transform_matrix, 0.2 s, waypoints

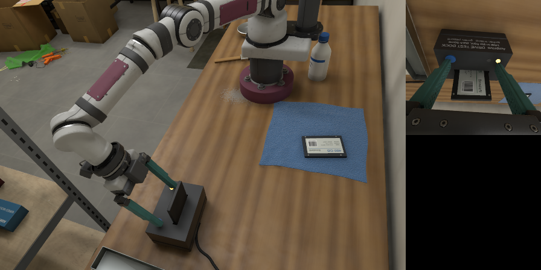R 513 -108 80, -7 42 -90, -100 -8 4, 79. Camera 729 151 602, -59 -34 -73, -35 92 -15
matrix: 0.050 -0.996 -0.071 0.513 -0.904 -0.075 0.420 -0.108 -0.424 0.043 -0.905 0.080; gripper: 0.079

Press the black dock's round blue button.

matrix: 0.046 -0.996 -0.077 0.513 -0.906 -0.074 0.416 -0.108 -0.420 0.051 -0.906 0.075; gripper: 0.080
